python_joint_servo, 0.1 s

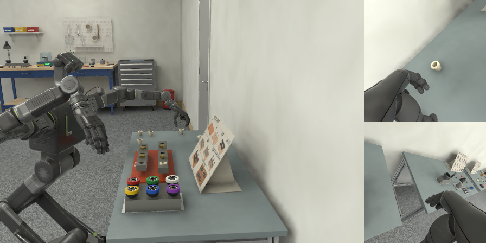R joints 134 71 -97 101 -103 95 -127, 473 -430 322, 0 0 -100, 88 -47 0, 96, tips 15 -12 123, 21 106 124, 4 106 125, -13 107 122, -28 104 102. L joints 116 87 -115 70 97 -49 -7, 461 669 94, 0 0 -100, -98 -22 0, 50, tips 15 -14 124, 24 -79 126, 7 -79 126, -10 -40 66, -21 -39 60. Torso joints 230. Base. Camera 1073 -1406 706, -27 93 -26, 96 28 -1
right.servo_j([2.332, 1.245, -1.692, 1.763, -1.803, 1.659, -2.224])
right.gripper.move(0.096)
right.move_thumb(0.015, -0.012, 0.123)
right.move_index(0.021, 0.106, 0.124)
right.move_middle(0.004, 0.106, 0.125)
right.move_ring(-0.013, 0.107, 0.122)
right.move_little(-0.028, 0.104, 0.102)
left.servo_j([2.021, 1.520, -2.001, 1.216, 1.685, -0.860, -0.117])
left.gripper.move(0.050)
left.move_thumb(0.015, -0.014, 0.124)
left.move_index(0.024, -0.079, 0.126)
left.move_middle(0.007, -0.079, 0.126)
left.move_ring(-0.010, -0.040, 0.066)
left.move_little(-0.021, -0.039, 0.060)
torso.move(0.230)
base.move(0.000, 0.000, 0.000)

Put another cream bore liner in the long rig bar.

left.servo_j([1.959, 1.488, -1.987, 1.008, 1.845, -0.853, -0.311])
